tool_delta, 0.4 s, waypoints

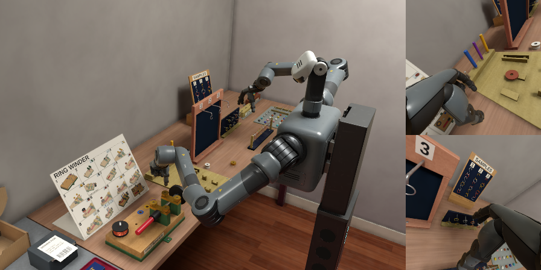R 269 853 1965, -1 100 0, -50 -1 87, 96, tips 17 -11 122, 29 104 124, 6 105 125, -13 40 67. L -140 998 1462, 9 99 6, 48 1 -88, 30, tips 16 -14 124, 26 -78 125, 6 -44 75, -13 -40 66. Base. Camera 1069, 2 47 88, 100 -4 0

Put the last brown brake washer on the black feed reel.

R500500500500500500499t500500500i500500500m500500500r500500499 L620463532498489519501t501500500i500500500m500500500r500500500 B500500500
